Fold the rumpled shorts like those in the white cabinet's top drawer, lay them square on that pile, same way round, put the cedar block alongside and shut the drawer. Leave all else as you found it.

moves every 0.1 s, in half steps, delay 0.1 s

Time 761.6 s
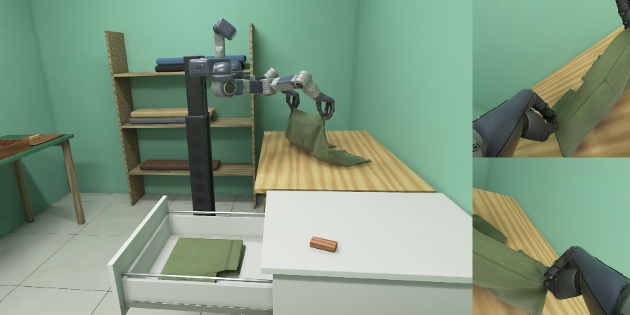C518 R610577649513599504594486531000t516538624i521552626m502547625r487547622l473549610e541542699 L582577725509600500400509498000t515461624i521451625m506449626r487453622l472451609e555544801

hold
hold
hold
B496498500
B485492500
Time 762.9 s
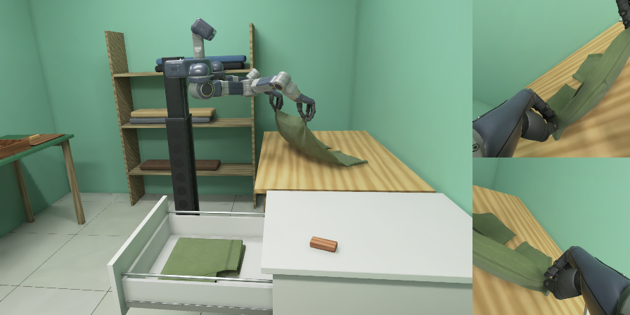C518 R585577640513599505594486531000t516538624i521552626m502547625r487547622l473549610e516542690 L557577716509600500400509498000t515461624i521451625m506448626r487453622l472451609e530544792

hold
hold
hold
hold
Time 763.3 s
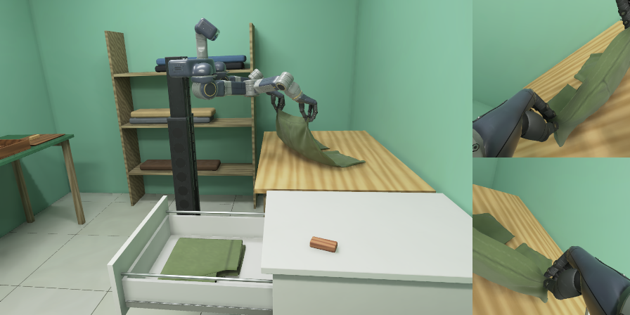C518 R585577641513599504594486531000t516538624i521552626m502547625r487547622l473549610e516542691 L558577716509600500400509498000t515461624i521451625m506448626r487453622l472451609e530544792

hold
hold
hold
hold
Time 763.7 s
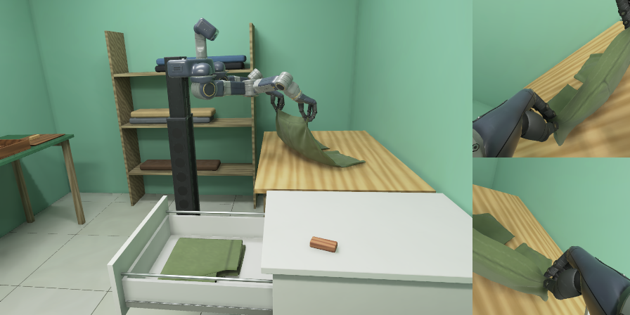C518 R586577641513599504594486531000t516538624i521552626m502547625r487547622l473549610e516542690 L558577716509600500400509498000t515461624i521451625m506448626r487453622l472451609e530544792

hold
hold
hold
R497504498 L497504498
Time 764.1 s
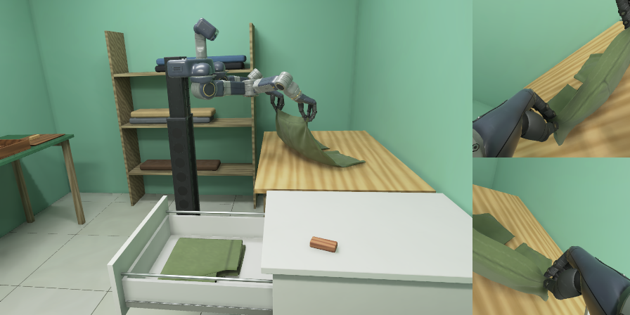C518 R586577641513599504594486531000t516538624i521552626m502547625r487547622l473549610e516542690 L558577716509600500400509498000t515461624i521451625m506448626r487453622l472451609e530544792

R493512496499500502500 L492510498500502500500
R487518495498498503500 L487518495501504503500
R483524493 L485524494501504503500
R482532492500498504500 L482530492501504503500
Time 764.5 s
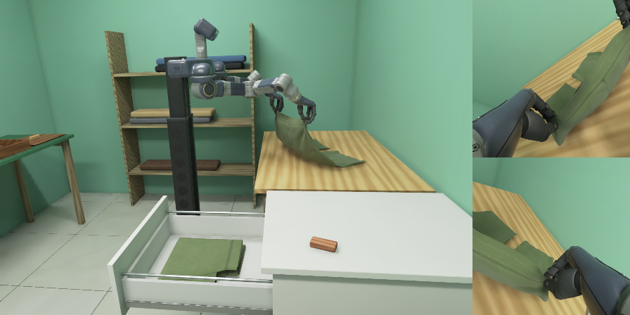C518 R584581640512599504594488532000t516538624i521552626m502547625r487547622l473549610e516544690 L556581715507600500400507500000t515461624i521451625m506448626r487453622l472451609e530546792

R480538491499498506500 L477536491501506503500
R480538491497498505500 L477538491501506503500
R480538491497498505500e499516497 L479540492500506504500e493516505
R482540492499498506500e499514497 L481540493500506504500e493514505
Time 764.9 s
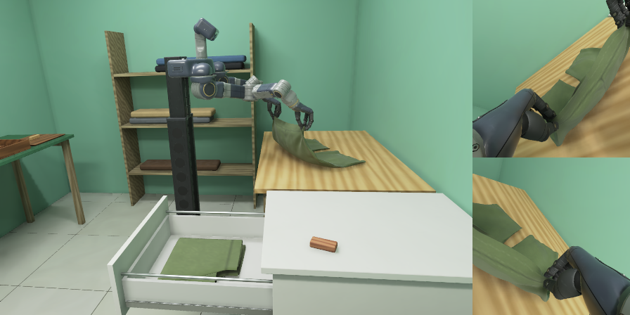C518 R580590638507600502594493534000t516538624i521552626m502547625r487547622l473549610e516549690 L552590714505600500400505504000t515461624i521451625m506449626r487453622l472451609e529550792

R482540492499498506500e500518496 L481540493500506504500e493516505
R482540492499498506500e498522496 L479540492500506504500
R482540492497498505500e498520496 L481540493501506503500
R482540492497498505500 L483540493501506503500
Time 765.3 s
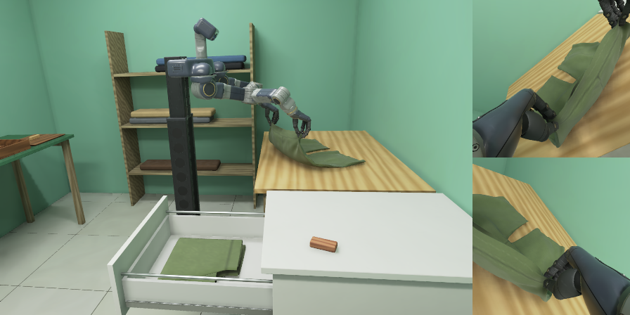C518 R576599636503600501594497535000t516538624i521552626m502547625r487547622l473549610e515553689 L548599713502600500400502509000t515461624i521451625m506449626r487453622l472451609e527554793

R483542493497498505500 L482540494500506504500
R483542493 L482540494
R483542493500498500500 L482542494
R483540493500496500500 L483542493
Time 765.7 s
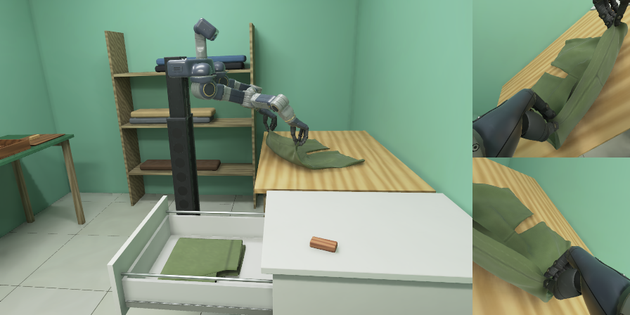C518 R573608635500600500593500537000t516538624i521552626m502547625r487547622l473549610e514558689 L544608711500600500401500511000t515461624i521451625m506448626r487453622l472451609e526559793

R485540494e499516495 L483542493e497516494
R485542494e497516494 L482542494
R485542494500498500500e497520494 L484542495
R485544494e495522493 L486542496
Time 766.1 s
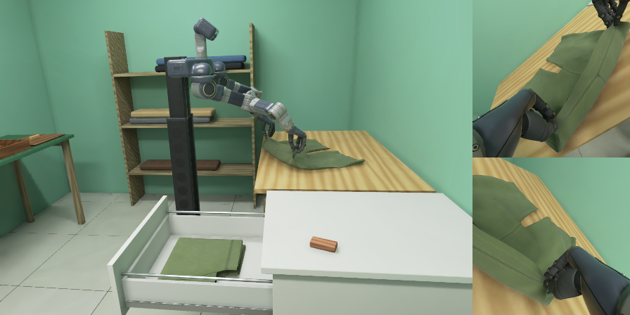C518 R570618634500600500592500538000t516538624i521552626m502546625r487547622l473549610e513563688 L541618710500600500401500511000t515461624i521451625m506448626r487453622l472451609e525564791

R487542495 L486540496
R487536495501498498500 L488536497
R490530497 L490530497
R493522496 L492522498
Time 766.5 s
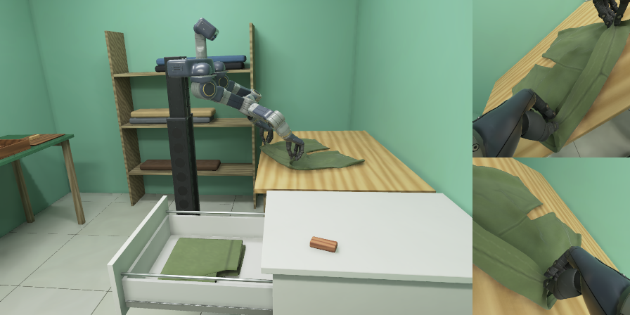C518 R568625633500600500592500539000t516538624i521552626m502546625r487547622l473549610e512566687 L539625710500600500401500511000t515461624i521451625m506449626r487453622l472451609e524567791

R495516497 L494516499
hold
hold
hold
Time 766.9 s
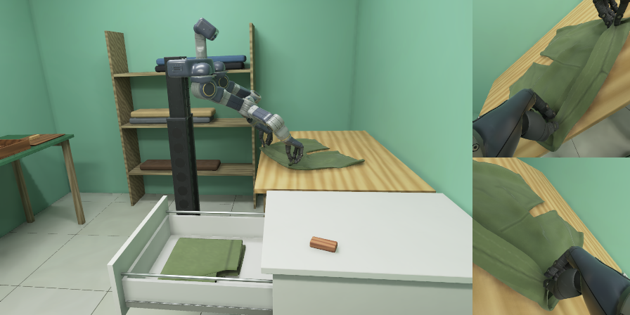C518 R567628633500600500592500539000t516538624i521552626m502546625r487547622l473549610e511568686 L539628709500600500401500511000t515461624i521451625m506449626r487453622l472451609e523569790

L498500499
R497498498 L497498498501500498500
R495498497500500496500 L495498497503500495500
R494496499503500490500 L494496499503500490500
R492494498505500487500 L492494498505502487500
R490492497507500483500e505498496 L490494497507500483500
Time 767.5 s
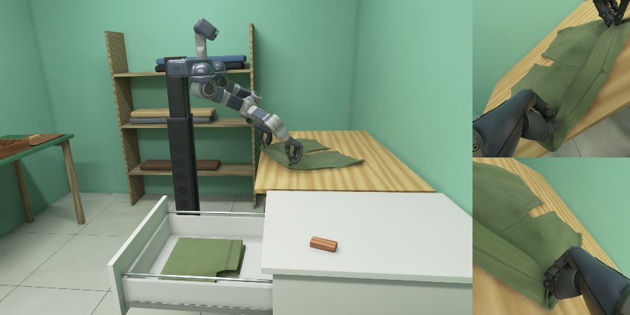C518 R567628633505600502592495539000t516538624i521552626m502546625r487547622l473549610e510569686 L538628709505600502401505511000t515461624i521451625m506449626r487453622l472451609e524570788

R489492496508500479500e505500496 L489492496508500479500
R490492494509500477500e504504493 L489490496507500476500e518510464
R489492496509500477500e502508489 L489490496509500477500
R489492496509500477500e502508489 L489492496509500477500
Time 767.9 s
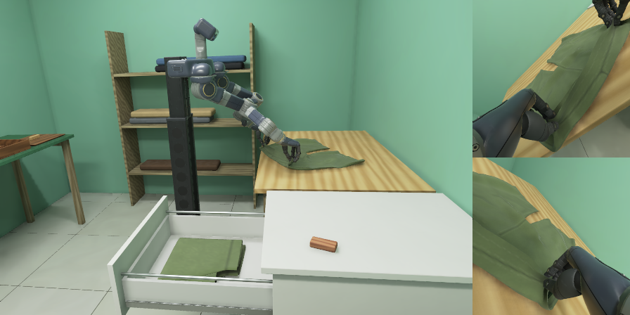C518 R565626632518598507590480539000t516538624i521552626m502546625r487547622l473549610e511569686 L537626709518598506402518512000t515461624i521451625m506449626r487453622l472451609e527572782

R489492496510500475500e505508487 L489494496510500475500
R489492496510500475500e506508485 L489494496510500475500
R489492496509500477500e505508484 L489492496509500477500
R489492496509498477500e506508482 L489492496509500477500e491528472
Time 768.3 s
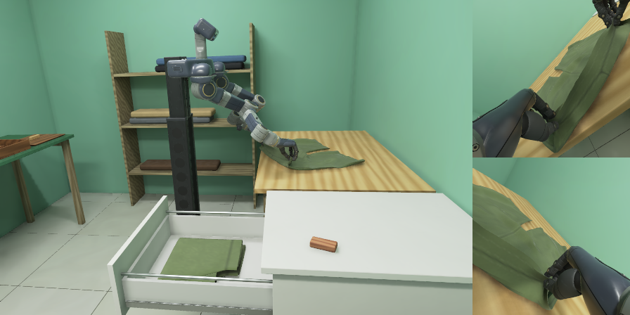C518 R564624631538592514584460536000t516538624i521552626m502547625r487547622l473549610e512571683 L535624708538592514408536514000t515461624i521451625m506448626r487453622l472451609e529576771

R489492496509500477500 L489494496510500475500e456560500
R490492497510500475500 L489494498510500475500e429574519
R490492497510500475500 L489492498510500475500e429564519
R489494496509500477500 L489492498510500475500e439550509
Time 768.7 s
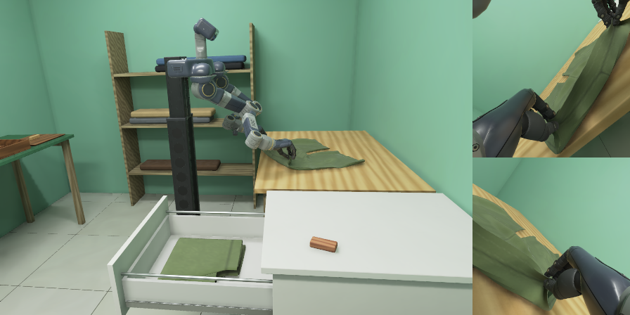C518 R562622631554582520575443533000t516538624i521552626m502547625r487547622l473549610e513573679 L534622708553583520415550517000t515461624i521451625m506448626r487453622l472451609e517589772

R490494497509500477500 L490494497507500476500e449538505
R490494497509500477500e489528487 L490494497507500476500e457530503
R490494497509500477500e478538490 L490494497510500475500e463526500
R489494498510498475500e478538490 L490494497510500475500e466522499
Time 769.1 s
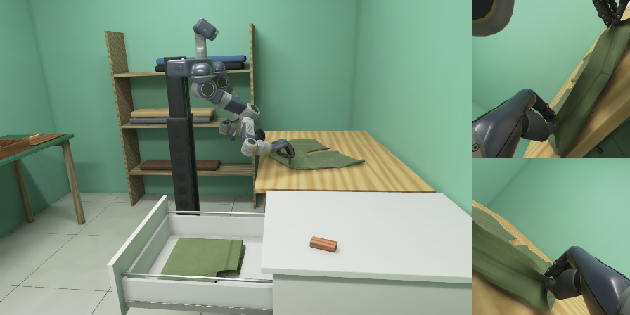C518 R561620630565572524566431530000t516538624i521552626m502547625r487547622l473549610e512576676 L533621707565572524424562520000t515461624i521451625m506448626r487453622l472451609e509595772

R490492497510500475500e478534490 L490494497509500477500e469518498
R490494497509500477500e480528491 L490494497508500479500e475514499
R494496499507500481500e484522491 L492494498507502481500e479510500
R494496499505500484500 L494496499505500484500e486508501
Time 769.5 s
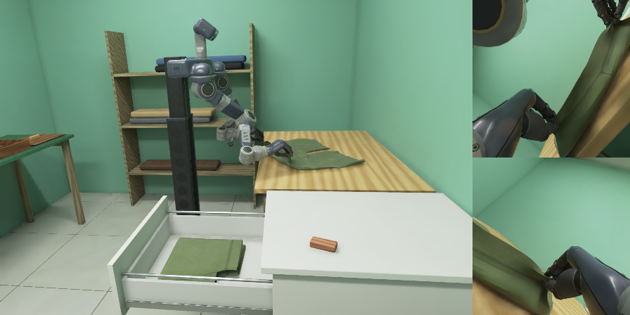C518 R560618630578556529551417524000t516538624i521552626m502547625r487547622l473549610e507584674 L531619707577557529437573525000t515461624i521451625m506448626r487453622l472451609e501600772

R496496500503500490500e489514496 L496498500504500489500
R497498498503500495500 L496498500502500492500
hold
hold
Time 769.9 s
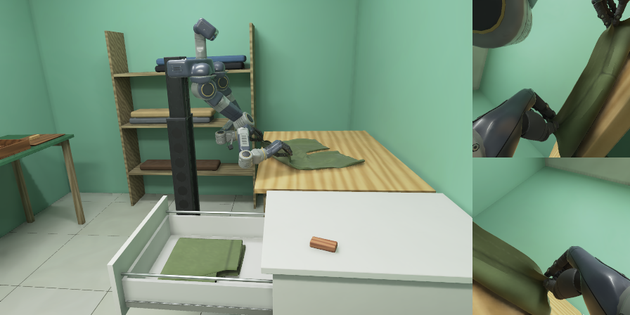C518 R559618630581550530545414522000t516538624i521552626m502547625r487547622l473549610e505586673 L531618706581550530443577527000t515461624i521451625m506448626r487453622l472451609e500601771

hold
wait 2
R499498502 L498500503e494500506
hold
hold
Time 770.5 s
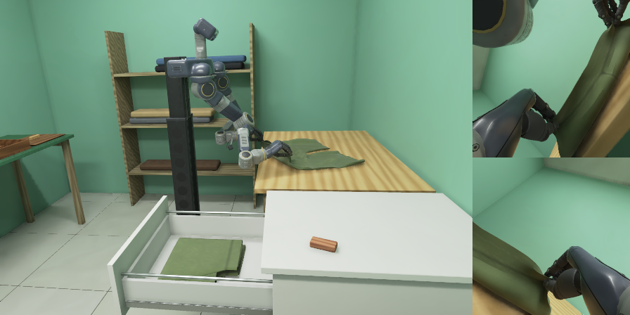C518 R559618630581550530545414522000t516538624i521552626m502547625r487547622l473549610e505586673 L531618707581550530443577527000t515461624i521451625m506448626r487453622l472451609e500601771

hold
hold
B496498500
B486493500
B476488500
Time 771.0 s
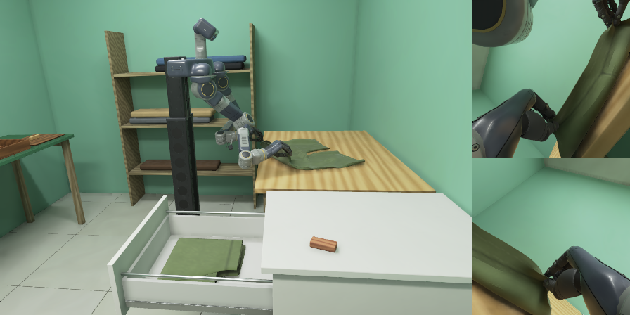C518 R559618630581551530546414522000t516538624i521552626m502547625r487547622l473549610e503586672 L530618707581550530442577527000t515461624i521451625m506448626r487453622l472451609e497601771

B473487500
B481491500
hold
hold
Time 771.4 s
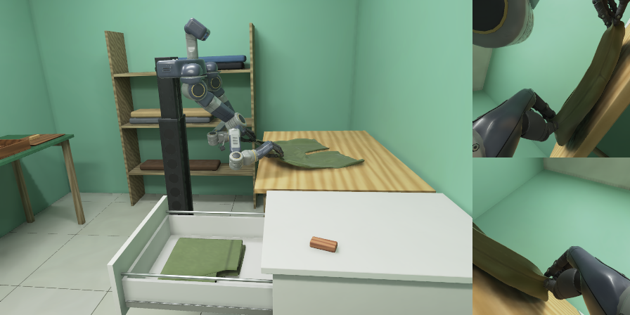C518 R547617626581550530545413522000t516538624i521552626m502547625r487547622l473549610e495586670 L518617703582549530443578527000t515461624i521451625m506448626r487453622l472451609e489601768

hold
hold
hold
hold
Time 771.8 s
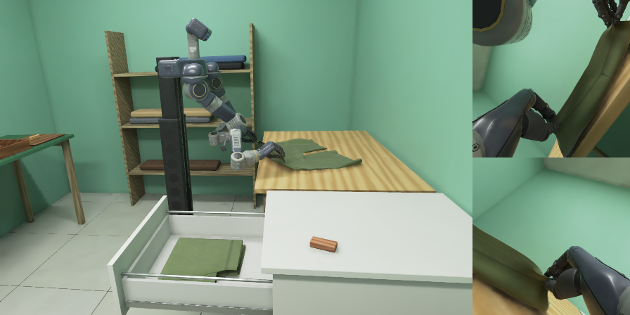C518 R550618626581551530546414522000t516538624i521552626m502547625r487547622l473549610e495586669 L521619703581550530442577527000t515461624i521451625m506448626r487453622l472451609e489601768

hold
hold
L502500501
hold
